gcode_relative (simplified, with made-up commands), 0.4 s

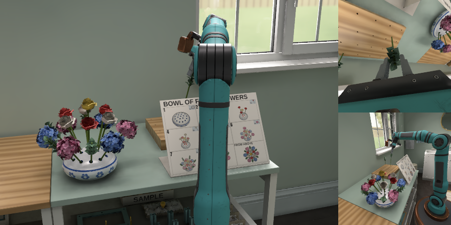R 704 21 1094, 11 40 -91, -77 61 18, 29. Base. Camera -901 122 1423, 95 0 -30, 0 -100 -1

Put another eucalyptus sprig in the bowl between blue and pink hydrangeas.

G91 G1 X-76.6 Y51.8 Z18.6 A5.4 B1.4 C-3.5 S24.5
